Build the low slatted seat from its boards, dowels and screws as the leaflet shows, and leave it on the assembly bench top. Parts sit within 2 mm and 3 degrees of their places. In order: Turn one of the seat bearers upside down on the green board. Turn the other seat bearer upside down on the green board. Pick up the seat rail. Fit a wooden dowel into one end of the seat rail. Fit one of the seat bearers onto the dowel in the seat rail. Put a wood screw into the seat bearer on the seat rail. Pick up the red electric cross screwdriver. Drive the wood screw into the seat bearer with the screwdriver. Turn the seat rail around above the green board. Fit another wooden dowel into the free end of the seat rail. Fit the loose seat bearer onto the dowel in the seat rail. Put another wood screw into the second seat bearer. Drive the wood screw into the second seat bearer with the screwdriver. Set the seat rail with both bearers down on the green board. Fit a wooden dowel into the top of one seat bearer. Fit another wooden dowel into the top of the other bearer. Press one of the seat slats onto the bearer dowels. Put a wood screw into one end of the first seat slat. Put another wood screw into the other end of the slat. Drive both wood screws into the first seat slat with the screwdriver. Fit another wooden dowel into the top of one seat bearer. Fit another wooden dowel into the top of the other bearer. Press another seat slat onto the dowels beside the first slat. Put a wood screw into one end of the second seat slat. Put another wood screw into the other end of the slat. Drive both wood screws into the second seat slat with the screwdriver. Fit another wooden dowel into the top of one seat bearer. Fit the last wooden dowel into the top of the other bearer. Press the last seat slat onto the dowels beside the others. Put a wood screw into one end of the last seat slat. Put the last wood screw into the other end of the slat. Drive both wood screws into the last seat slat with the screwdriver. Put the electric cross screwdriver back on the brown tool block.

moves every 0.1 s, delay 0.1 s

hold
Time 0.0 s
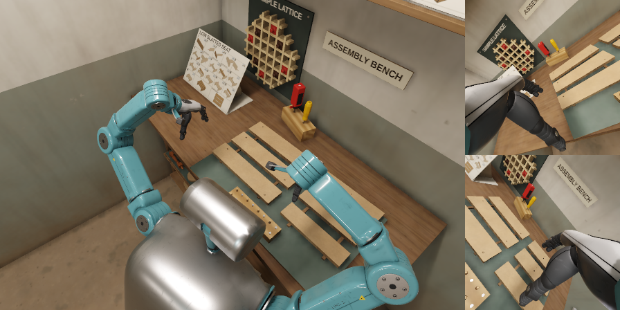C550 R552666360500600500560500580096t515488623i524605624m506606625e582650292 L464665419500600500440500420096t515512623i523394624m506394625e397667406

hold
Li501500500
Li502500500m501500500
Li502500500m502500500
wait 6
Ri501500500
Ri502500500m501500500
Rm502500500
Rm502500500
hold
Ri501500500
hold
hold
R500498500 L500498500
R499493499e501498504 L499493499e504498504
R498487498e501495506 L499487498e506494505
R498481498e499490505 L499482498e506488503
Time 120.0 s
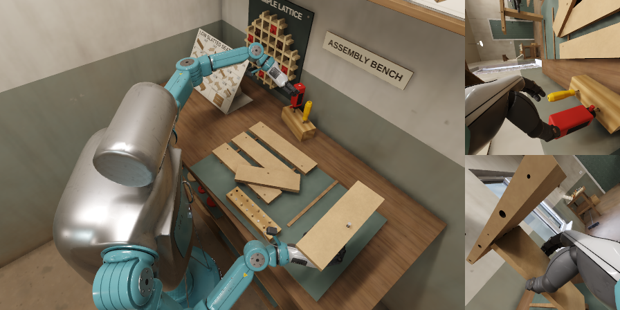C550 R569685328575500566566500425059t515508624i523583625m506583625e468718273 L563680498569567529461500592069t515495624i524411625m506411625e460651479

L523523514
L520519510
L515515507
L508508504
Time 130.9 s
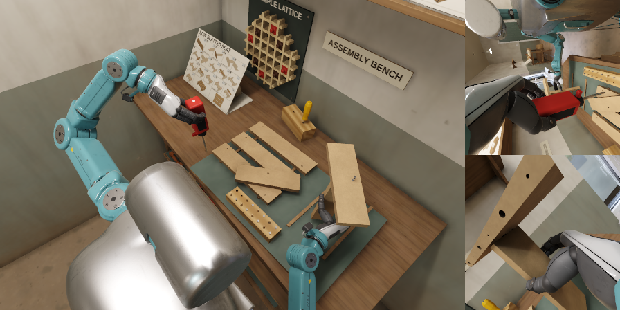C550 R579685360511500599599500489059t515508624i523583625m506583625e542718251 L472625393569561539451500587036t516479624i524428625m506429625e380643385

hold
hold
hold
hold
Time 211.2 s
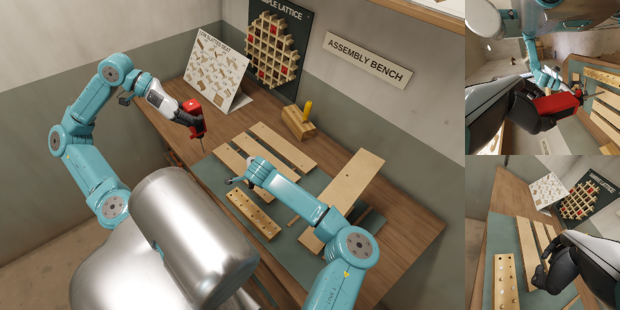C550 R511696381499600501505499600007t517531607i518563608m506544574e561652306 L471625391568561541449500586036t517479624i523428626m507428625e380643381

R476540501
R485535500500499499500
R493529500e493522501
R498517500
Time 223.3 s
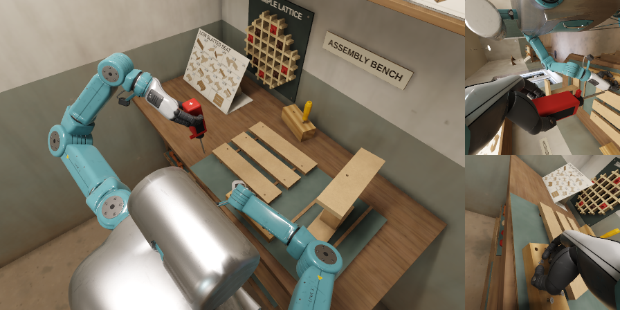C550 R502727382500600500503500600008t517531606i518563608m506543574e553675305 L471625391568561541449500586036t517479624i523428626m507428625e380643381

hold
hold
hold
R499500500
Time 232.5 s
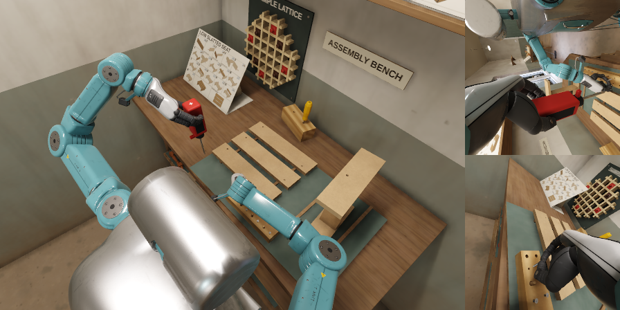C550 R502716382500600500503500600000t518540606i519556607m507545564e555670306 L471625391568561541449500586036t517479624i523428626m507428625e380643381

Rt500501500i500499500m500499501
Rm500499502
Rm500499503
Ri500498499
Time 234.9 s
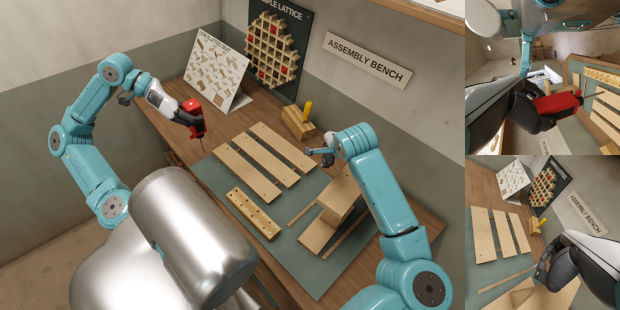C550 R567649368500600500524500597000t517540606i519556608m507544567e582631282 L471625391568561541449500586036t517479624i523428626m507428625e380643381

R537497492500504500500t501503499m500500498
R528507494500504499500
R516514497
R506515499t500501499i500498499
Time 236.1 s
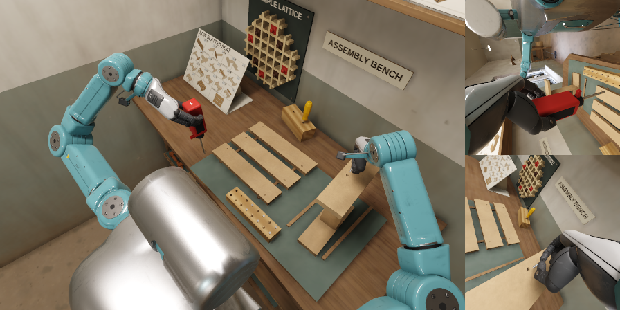C550 R584651365500600500531500595000t517540606i519556608m507544567e585634277 L471625391568561541449500586036t517479624i523428626m507428625e380643381

R499507497507500501500
R500508496508500501500
R500506497506500501500
R499503499503500501500
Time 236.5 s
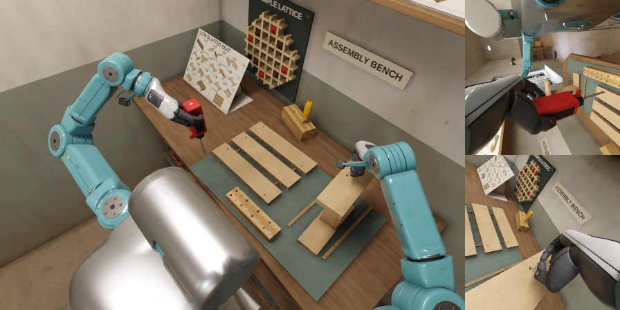C550 R584653364499600508531492595000t517540606i519556608m507544567e588638272 L471625391568561540449500586036t517479624i523428626m507428625e380643381

hold
hold
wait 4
R501501500501500500500
hold
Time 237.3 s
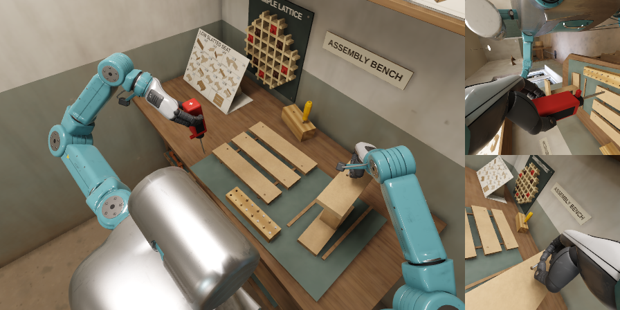C550 R584654364498599510531491595000t517540606i519556608m507544567e589639271 L471625391568561541449500586036t517479624i523428626m507428625e380643381

R501501500
hold
hold
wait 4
R500500500501500499500t500501500i501498498
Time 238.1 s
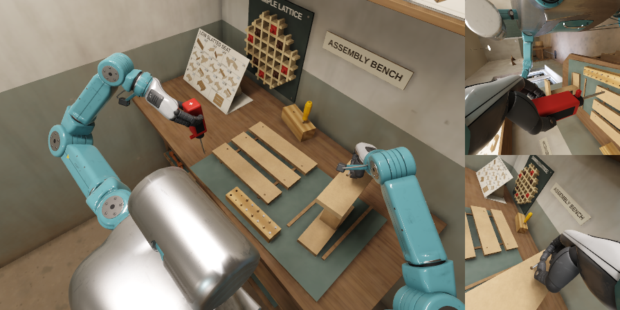C550 R584654364498599511531490595000t517540606i519556608m507544567e589639271 L471625391568561541449500586036t517479624i523428626m507428625e380643381

R500500501502500499500
hold
hold
hold
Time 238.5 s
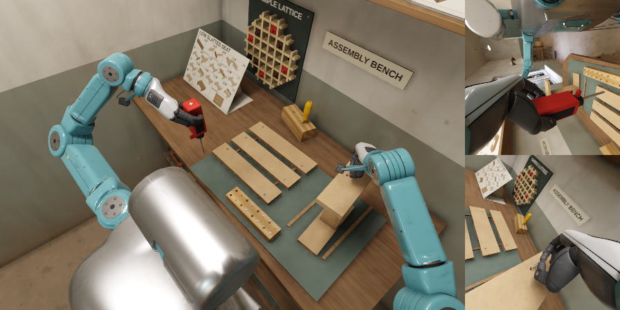C550 R584654364499599513531488594000t517540606i519555607m507544568e589640270 L471625391568561541449500586036t517479624i523428626m507428625e380643381

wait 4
R500500498
R500500497
hold
hold
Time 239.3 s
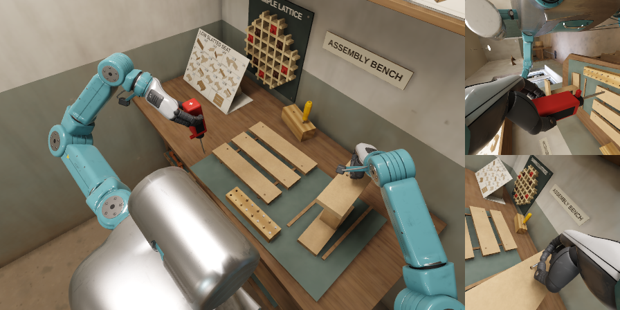C550 R584654364499599513531488594000t517540606i519555607m507544568e589640270 L471625391568561541449500586036t517479624i523428626m507428625e380643381

hold
Ri499499500
hold
hold
hold
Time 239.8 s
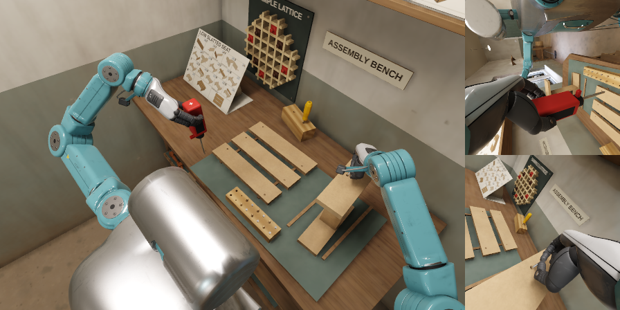C550 R584654364499599513531488594000t517540606i519556607m507544568e589640270 L471625391568561541449500586036t517479624i523428626m507428625e380643381

hold
R500502500
R500503500
R501505500
R500505500
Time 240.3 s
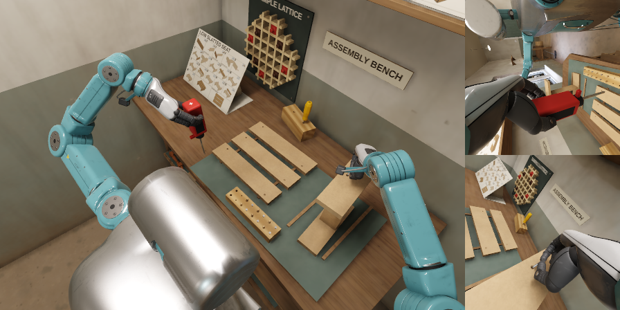C550 R584655364499599513531488594000t517540606i519556607m507544568e589640270 L471625391568561541449500586036t517479624i523428626m507428625e380643381

R500506499
R500506500
R501506500i500499500
R500505500
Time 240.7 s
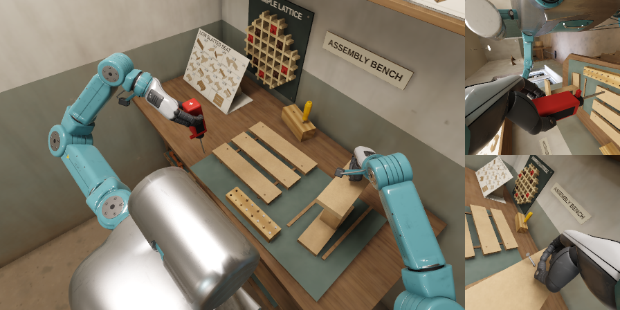C550 R584657364499599512531488594000t518541606i519555607m507544568e590642269 L471625391568561540449500586036t517479624i523428626m507428625e380643381

R500504500t500501500
R500502500t500502499i500499499
Ri500498499m500500499
Rt500502499
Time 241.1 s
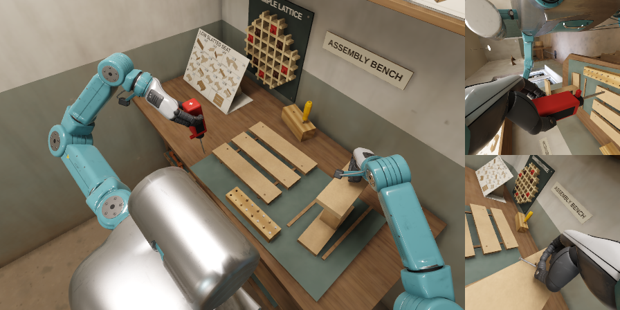C550 R584659364499599513531488594000t517542605i519554607m507544567e590643269 L471625391568561541449500586036t517479624i523428626m507428625e380643381

Rm500500498
Rt500501500i500499500
R499497500500499499500t500499500i500501500
R498491500499499498500t500496500i499503500m500499503
R496489500497497495500t500492501i499507501m500498505
R492491500494495490500t500491501i499507501m499500508
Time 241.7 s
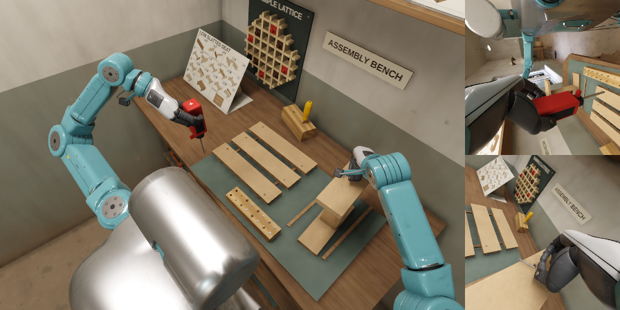C550 R584656364501599512530489595000t517539606i519556607m507543567e590642269 L471625391568561541449500586036t517479624i523428626m507428625e380643381

R489495500492493486500
R488496499492491484500t500497500m500500502
R489497499492491484500m500500501
R490497499492493486500
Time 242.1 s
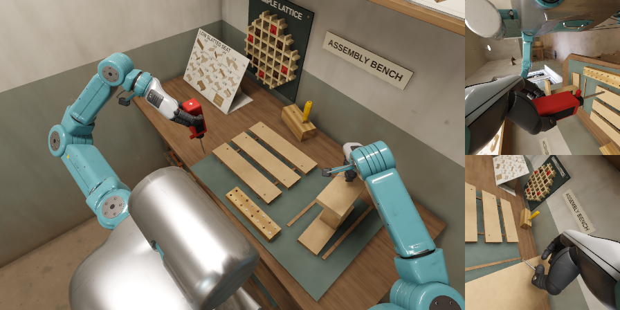C550 R580654363520598502517494598006t517532606i518562608m506543573e587636274 L471625391568561541449500586036t517479624i523428626m507428625e380643381

R492501500494495490500e495489505
R494506500496497494500e498495501
R498507499498498497500
hold
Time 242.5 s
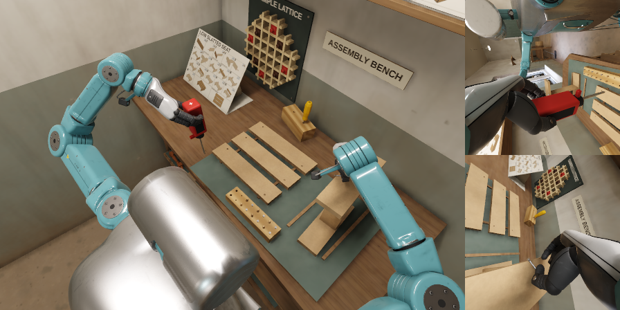C550 R578655363533594497510500599006t517532606i518562608m506543574e585632277 L471625391568561541449500586036t517479624i523428626m507428625e380643381

R500501500
hold
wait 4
R500505500
R500511500
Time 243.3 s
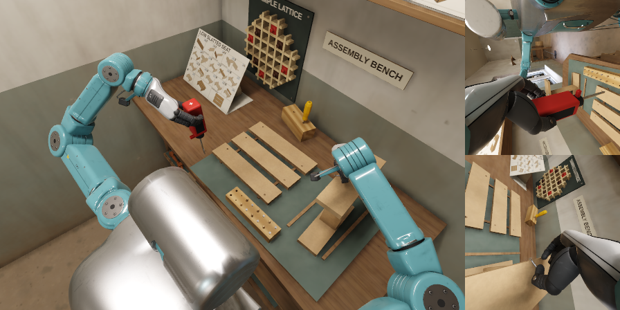C550 R578656363533594496510500600006t517532606i518562608m506543574e585633277 L471625391568561541449500586036t517479624i523428626m507428625e380643381

R501513500500500499500
R500511500
R500506500
hold
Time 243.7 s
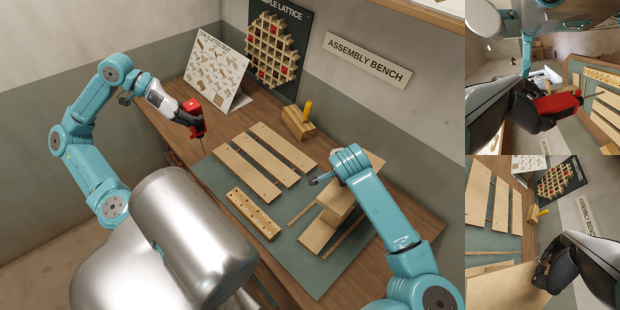C550 R578661363534594496510500600006t517532606i518562608m506543574e586635276 L471625391568561541449500586036t517479624i523428626m507428625e380643381

hold
hold
hold
hold
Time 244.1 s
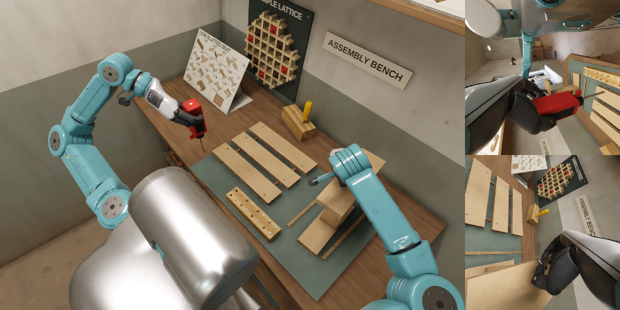C550 R578661363534594496510500600006t517532606i518562608m506543574e586636276 L471625391568561541449500586036t517479624i523428626m507428625e380643381

Rt501500501
hold
hold
hold
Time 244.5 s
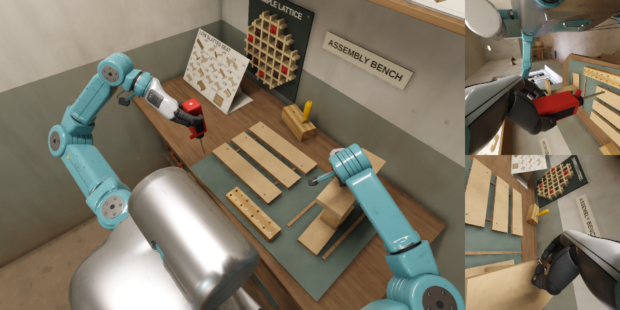C550 R578661363534594496510500600006t518532606i518562608m506543574e586635276 L471625391568561541449500586036t517479624i523428626m507428625e380643381

R500501500
hold
hold
hold
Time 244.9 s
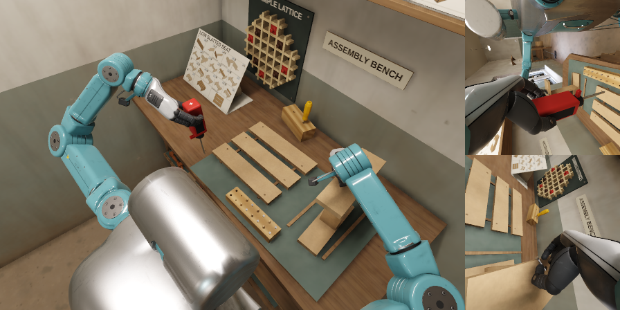C550 R578661363534594496510500600006t518532606i518562608m506543574e586635276 L471625391568561541449500586036t517479624i523428626m507428625e380643381

hold
hold
hold
hold
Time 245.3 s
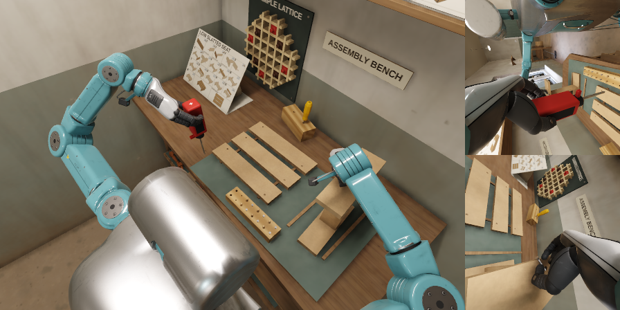C550 R578661363534594496510500600006t518532606i518562608m506543574e586635276 L471625391568561541449500586036t517479624i523428626m507428625e380643381

hold
hold
hold
hold
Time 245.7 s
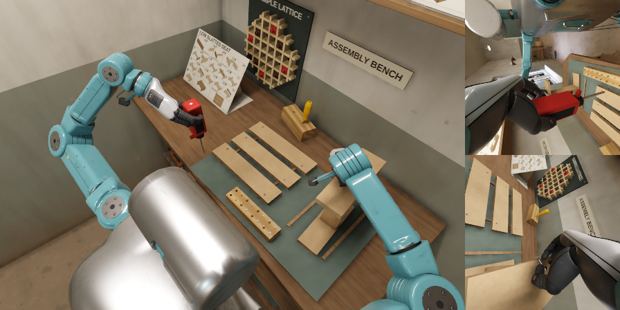C550 R578661363534594496510500600006t518532606i518562608m506543574e586635276 L471625391568561541449500586036t517479624i523428626m507428625e380643381

Rt500499501
hold
hold
hold
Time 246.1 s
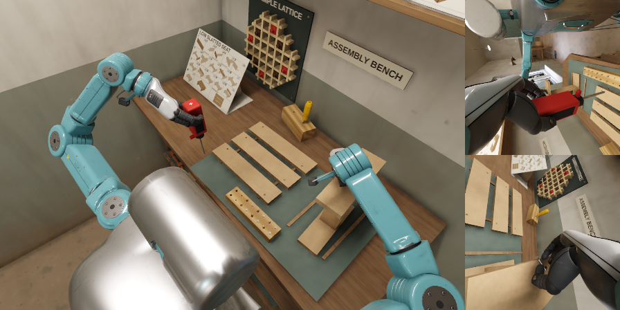C550 R578661363534594496510500600006t517532606i518562608m506543574e586635276 L471625391568561541449500586036t517479624i523428626m507428625e380643381

Rt501499501
hold
hold
hold
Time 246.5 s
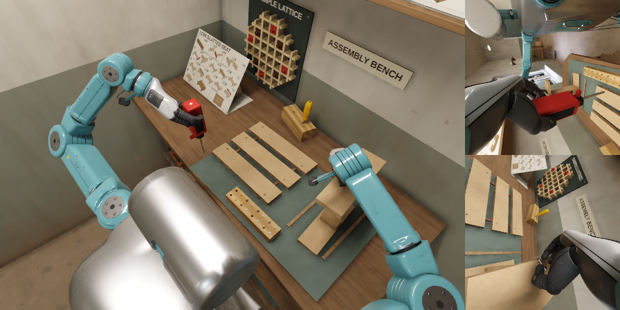C550 R578661363534594496510500600006t518532606i518562608m506543574e586635276 L471625391568561541449500586036t517479624i523428626m507428625e380643381

hold
hold
hold
Rt501498501
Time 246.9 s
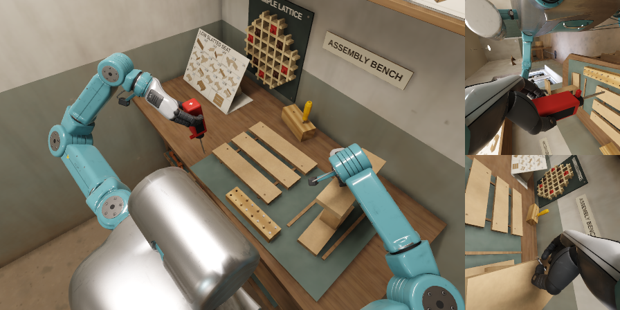C550 R578661363534594496510500600006t518532606i518562608m506543574e586635276 L471625391568561541449500586036t517479624i523428626m507428625e380643381

hold
hold
hold
hold
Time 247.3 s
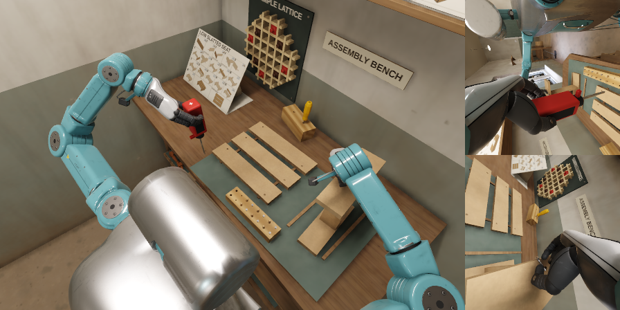C550 R578661363534594496510500600006t518531606i518562608m506543574e586635276 L471625391568561541449500586036t517479624i523428626m507428625e380643381

hold
hold
hold
hold
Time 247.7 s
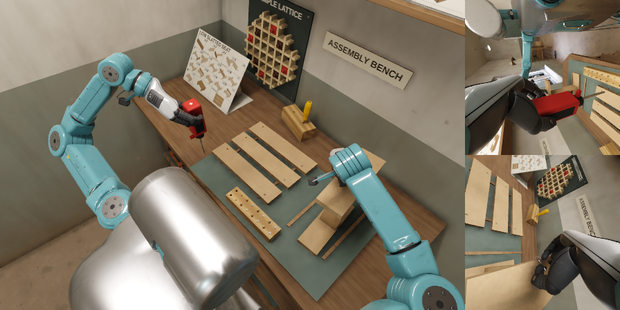C550 R578661363534594496510500600006t518531606i518562608m506543574e586635276 L471625391568561541449500586036t517479624i523428626m507428625e380643381

Rt500499501
hold
hold
hold
